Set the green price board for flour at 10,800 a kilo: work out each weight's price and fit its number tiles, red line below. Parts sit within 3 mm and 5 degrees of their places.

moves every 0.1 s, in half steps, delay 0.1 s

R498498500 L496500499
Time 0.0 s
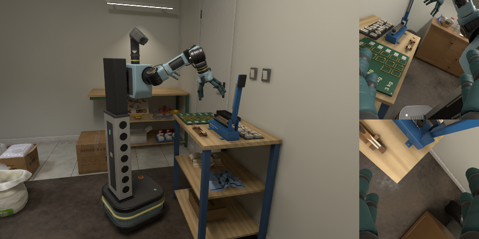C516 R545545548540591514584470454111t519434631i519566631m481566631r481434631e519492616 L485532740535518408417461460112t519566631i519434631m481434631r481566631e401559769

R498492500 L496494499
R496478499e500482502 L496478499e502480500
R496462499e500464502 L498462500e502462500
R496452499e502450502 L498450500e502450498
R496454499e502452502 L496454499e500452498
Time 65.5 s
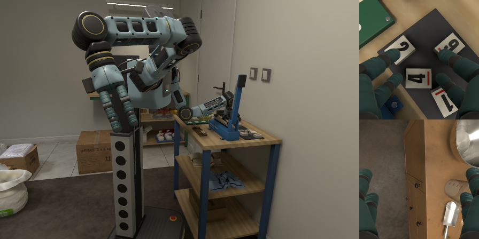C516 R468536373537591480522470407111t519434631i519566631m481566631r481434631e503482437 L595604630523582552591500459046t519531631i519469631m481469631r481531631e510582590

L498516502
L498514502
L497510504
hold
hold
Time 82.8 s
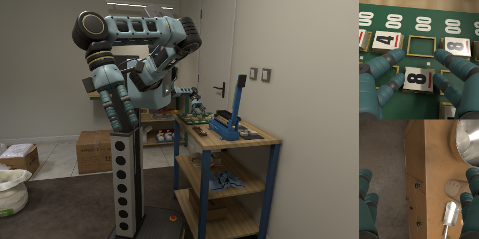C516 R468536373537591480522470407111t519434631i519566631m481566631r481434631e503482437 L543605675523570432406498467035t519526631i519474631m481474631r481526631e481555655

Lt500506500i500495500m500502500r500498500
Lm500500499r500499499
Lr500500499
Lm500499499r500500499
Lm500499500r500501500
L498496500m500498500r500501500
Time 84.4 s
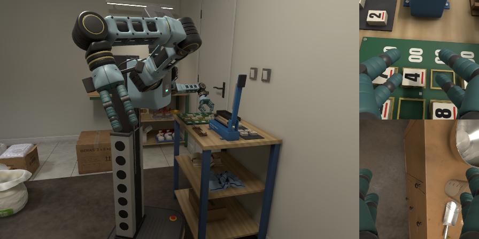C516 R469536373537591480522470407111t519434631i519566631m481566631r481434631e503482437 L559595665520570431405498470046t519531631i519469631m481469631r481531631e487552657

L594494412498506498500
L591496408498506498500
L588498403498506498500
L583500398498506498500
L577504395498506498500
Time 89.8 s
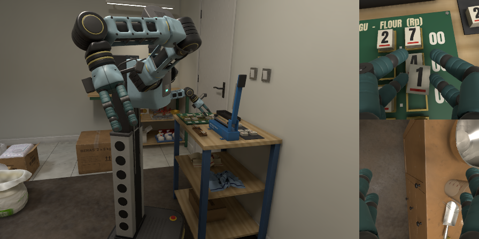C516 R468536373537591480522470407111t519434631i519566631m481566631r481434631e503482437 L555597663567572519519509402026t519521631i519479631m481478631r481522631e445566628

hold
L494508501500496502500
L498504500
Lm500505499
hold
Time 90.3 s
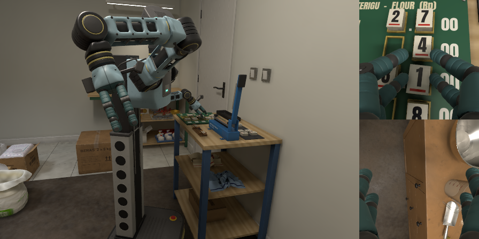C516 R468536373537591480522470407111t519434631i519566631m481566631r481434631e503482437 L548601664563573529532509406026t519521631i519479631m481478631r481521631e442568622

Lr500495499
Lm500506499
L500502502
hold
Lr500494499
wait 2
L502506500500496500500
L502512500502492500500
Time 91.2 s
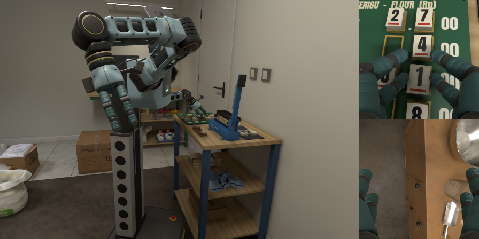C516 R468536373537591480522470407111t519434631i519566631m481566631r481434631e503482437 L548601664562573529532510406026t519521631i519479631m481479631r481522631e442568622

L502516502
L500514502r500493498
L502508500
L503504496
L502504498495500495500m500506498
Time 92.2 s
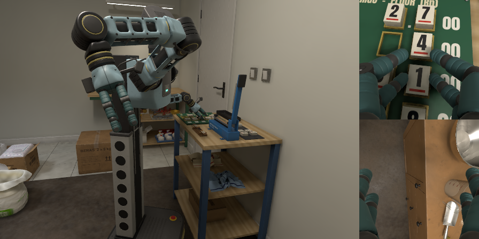C516 R468536373537591480522470407111t519434631i519566631m481566631r481434631e503482437 L548605664565570529536504407026t519521631i519479631m481478631r481521631e442569618

L497502504498500498500
hold
Lm500507498
hold
Lt500506500i500495500m500502498r500499499
Lm500501498r500500499
Lm500500499r500501499
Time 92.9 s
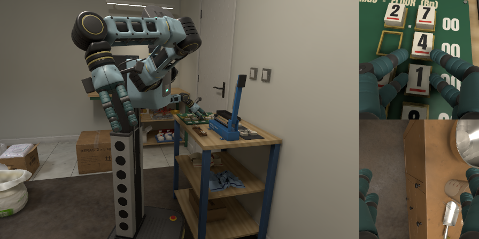C516 R468536373537591480522470407111t519434631i519566631m481566631r481434631e503482437 L547605665568568527536501407027t519521631i519478631m481479631r481521631e441568618

Lm500500499r500501499
Lm500499500r500502499
L500496500m500498500r500502500
L500492500m500497501r500502501
L502478500m500497501r500502501
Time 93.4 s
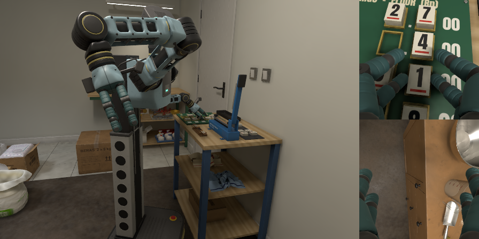C516 R468536373537591480522470407111t519434631i519566631m481566631r481434631e503482437 L547605665568568527536501407036t519527631i519474631m481477630r481524630e441568618

L506464499
L526450493
L550446485500500502500
L581450473500502502500e570528548
L601460461499502504500e591532554
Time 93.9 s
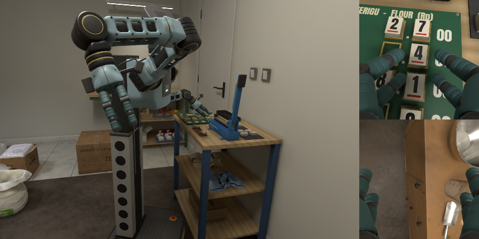C516 R468536373537591480522470407111t519434631i519566631m481566631r481434631e503482437 L550599664568568527536501407036t519527631i519474631m481475631r481525631e444569621

L613472451e606532551
L613480440497502504500
L609486431
L603488422497504504500
L596492415e606514508
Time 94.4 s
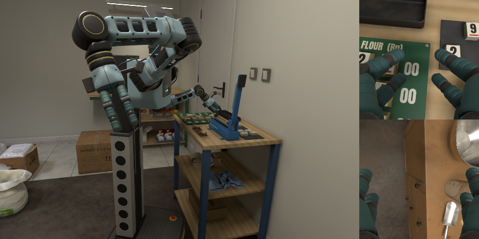C516 R469536373537591480522470407111t519434631i519566631m481566631r481434631e503482437 L575591652566571525535501406037t519527631i519474631m481475631r481525631e466576630

L589496407497504504500
L581500399497504504500
L572504392497504504500
L561508385497504504500
L554512380
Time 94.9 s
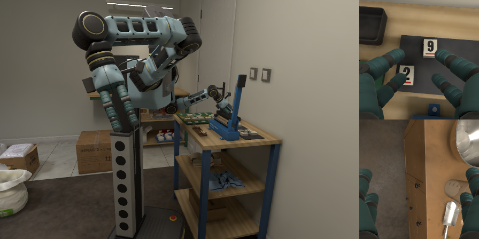C516 R469536373537591480522470407111t519434631i519566631m481566631r481434631e503482437 L593591634564573523533501406037t519527631i519474631m481475631r481525631e489579629

L544516378498504502500e562510451
L536524379498504502500
L525534391498504502500
L516542407498504502500
L509546434
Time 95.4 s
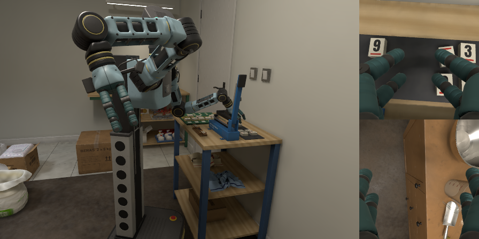C516 R469536373537591480522470407111t519434631i519566631m481566631r481434631e503482437 L604595606563575522531501405037t519527631i519474631m481475631r481525631e502582618

L503544462498502502500
L499532484
hold
hold
hold
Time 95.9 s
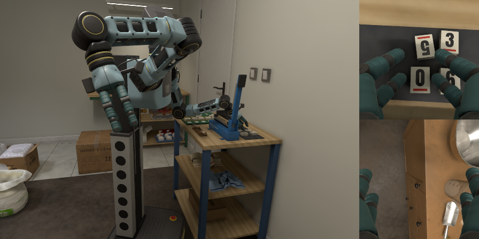C516 R468536373537591480522470407111t519434631i519566631m481566631r481434631e502482437 L606603597562575520530501405037t519527631i519474631m481475631r481525631e503583612

hold
hold
hold
L499498504
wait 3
L497506504
L497512504
L497516504
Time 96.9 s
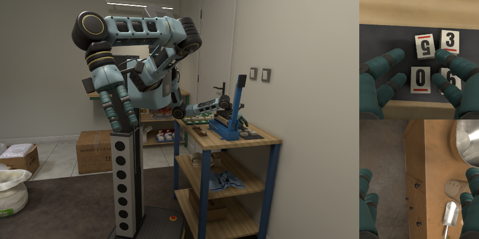C516 R468536373537591480522470407111t519434631i519566631m481566631r481434631e503482437 L605604597562576520530500405037t519527631i519474631m481475631r481525631e502583612

L498516502
L498512502e499498506
L498510502
hold
hold
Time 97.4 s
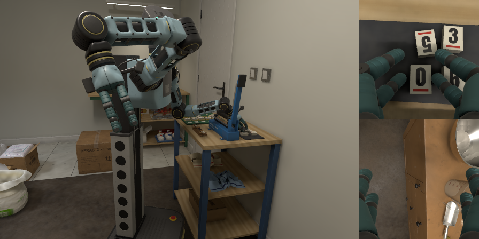C516 R468536373537591480522470407111t519434631i519566631m481566631r481434631e503482437 L605607597562576520530500405037t519527631i519474631m481475631r481525631e502583613

L500500502r500501500
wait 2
Lt500495500i500505500m500504500r500496500
hold
Lm500504500r500496500
Lt500497499i500505499m500505499r500495499
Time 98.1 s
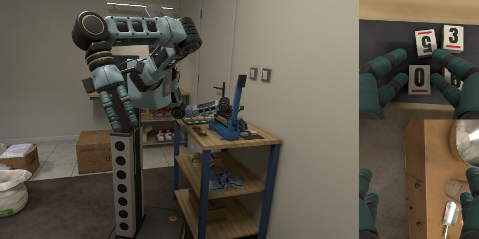C516 R468536373537591480522470407111t519434631i519566631m481566631r481434631e503482437 L605607597562576520530500405029t519523631i519478631m481477631r481523631e502583613

Lt500492497i500512496m500513496r500487496
Lt500488496i500519493m500520493r500480493
L498490502t500491497i500515494m500517494r500482494
L497476504t500505503i500492503m500499501r500500501
L496456511m500499501
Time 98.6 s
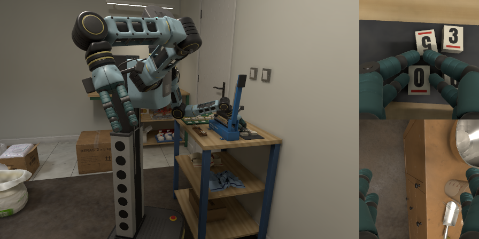C516 R468536373537591480522470407111t519434631i519566631m481566631r481434631e503482437 L605606597562576520530500405001t519512627i519494625m481480630r481521630e502583613

L491440527
L481436553502502498500
L472442582e482490551
L464454603m500502500e465486563
L456464614502500498500r500498500
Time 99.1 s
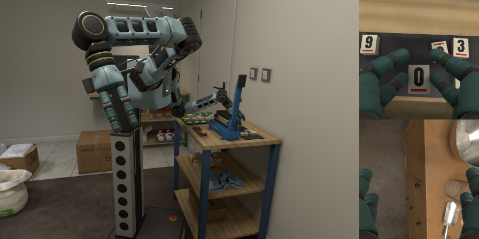C516 R469536373537591480522470407111t519434631i519566631m481566631r481434631e503482437 L602594607563575520529501404025t519520631i519480631m481478632r481522632e501582618

L447474616504500499500
L441482613504502499500m500502499r500497499
L436488612504502499500
L430492609504500499500m500503499
L425496606504500499500e409480527
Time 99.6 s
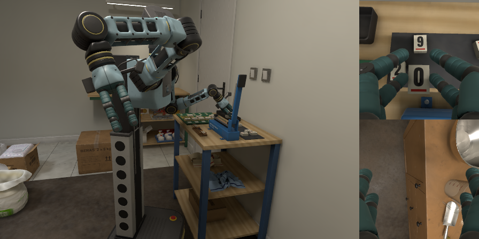C516 R468536373537591480522470407111t519434631i519566631m481566631r481434631e503482437 L590589631564574520528502404025t519520631i519480631m481478631r481521631e487579630

L417498600504500499500e405478518
L412500595504500499500e402478510
L407500590504500499500m500504499r500497499e401478495
L402502585506500499500e401476485
L397504580504500499500e401472477
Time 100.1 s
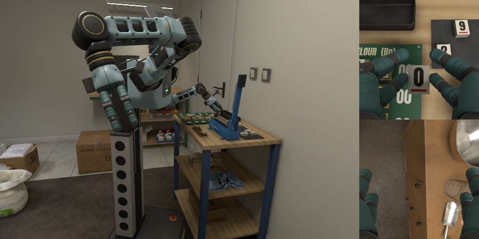C516 R468536373537591480522470407111t519434631i519566631m481566631r481434631e503482437 L572589652566572521527504404025t519520631i519480631m481478631r481521631e466575633

L392508575504500499500e402468469
L389510568504500499500e404464461
L388516562504500499500m500504499e409460454
L385520557504500499500e422472438
L390528550504500499500m500505499r500496499e441486427
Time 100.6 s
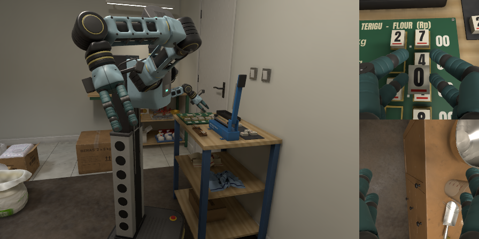C516 R468536373537591480522470407111t519434631i519566631m481566631r481434631e503482437 L549591667567571523526507404025t519520631i519480631m481478631r481522631e445567626

L403536540e464504422
L425542528e485512432
L450546517502500500500e495512452
L474538509
L489524504
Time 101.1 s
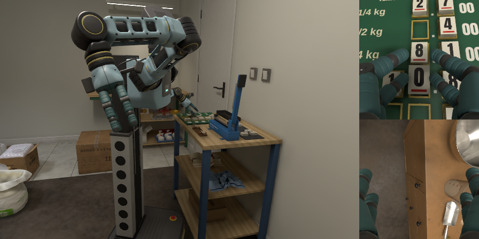C516 R468536373537591480522470407111t519434631i519566631m481566631r481434631e503482437 L531599674567570524526509404025t519520631i519480631m481479631r481522631e437567612

Lm500505498
hold
Lr500495499
hold
hold
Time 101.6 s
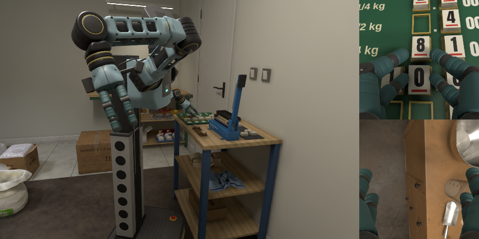C516 R468536373537591480522470407111t519434631i519566631m481566631r481434631e503482437 L530601674567570525526509404025t519520631i519480631m481479631r481522631e437567610

hold
L502500500r500495498
Lm500505499
Lr500494498
L500500500
hold
Lm500505499
L500502500r500494499
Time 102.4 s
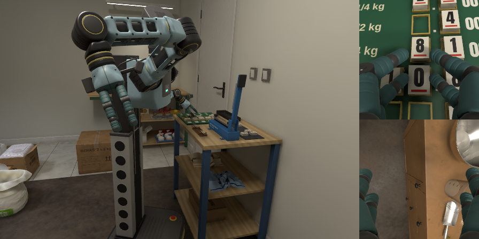C516 R468536373537591480522470407111t519434631i519566631m481566631r481434631e503482437 L531601674567570525526509404025t519520631i519480631m481479631r481521631e437567610

L500506500
L500512500498500502500
L500514502
L500512502
L498508500m500506499
L497506495
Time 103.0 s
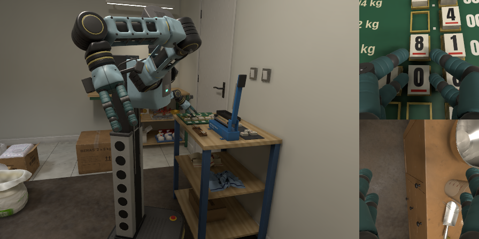C516 R468536373537591480522470407111t519434631i519566631m481566631r481434631e503482437 L531603674567571524526508404025t519520631i519480631m481478631r481521631e437568610

L498506498495500503500
L500506502489500506500
L503508507484500507500
L504508509484500507500
L503506507489500506500
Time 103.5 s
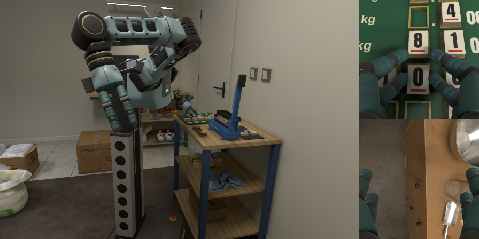C516 R468536373537591480522470407111t519434631i519566631m481566631r481434631e503482437 L531604674565573520526504403025t519520631i519480631m481478632r481520631e438568612

Lm500507499
Lm500507498
hold
hold
Lt500506500i500495500m500502499r500501499
Lm500501499r500502499
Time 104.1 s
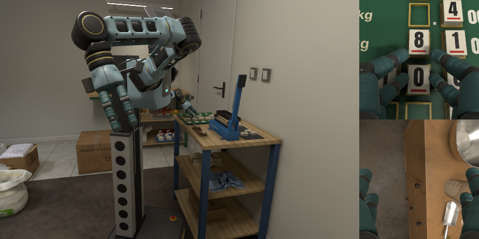C516 R468536373537591480522470407111t519434631i519566631m481566631r481434631e503482437 L531605674563576517526500403025t519520631i519479631m481479631r481521631e439568615

Li500495500m500500499r500502499
Lm500499499r500502500
Lm500498499r500502500
Lr500502501
L500498500m500497500r500502501
L500496500
